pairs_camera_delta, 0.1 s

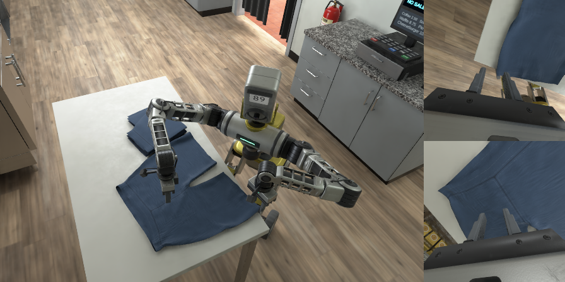R -182 223 1210, -7 76 65, -26 -64 72, 38. L 185 252 1183, -3 70 72, -60 -59 55, 38. Base. Camera 1937, 3 -70 -72

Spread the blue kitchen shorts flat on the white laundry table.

R: position x=-1 y=+34 z=-23 rotation rx=+0.0 ry=-6.5 rz=-1.3 | L: position x=+0 y=+2 z=+18 rotation rx=+0.1 ry=+0.0 rz=-0.1 | base forward=+0 left=+0 turn_left=+0.0
